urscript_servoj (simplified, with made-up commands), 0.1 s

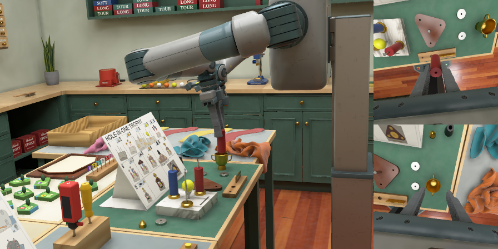R joints 76 62 -108 128 -116 72 -108, 421 -316 162, 0 -1 -100, 0 -100 1, 59. L joints 77 5 -100 114 84 -81 111, 350 -85 221, -19 -1 -98, 1 -100 0, 31. Torso joints 875. Base. Camera -126 1547 642, 34 -91 -22, -94 -34 -6
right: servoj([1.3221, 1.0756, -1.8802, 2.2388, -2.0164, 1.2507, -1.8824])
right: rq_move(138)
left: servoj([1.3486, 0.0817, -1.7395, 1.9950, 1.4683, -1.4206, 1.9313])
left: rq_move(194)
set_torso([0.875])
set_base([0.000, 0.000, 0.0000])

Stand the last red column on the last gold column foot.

right: servoj([1.2129, 0.9111, -1.9054, 2.2663, -2.1631, 1.2684, -1.6534])
left: servoj([1.3970, 0.2807, -1.7213, 2.1363, 1.5119, -1.4386, 1.8662])
left: rq_move(255)
set_base([0.000, 0.000, -0.0004])
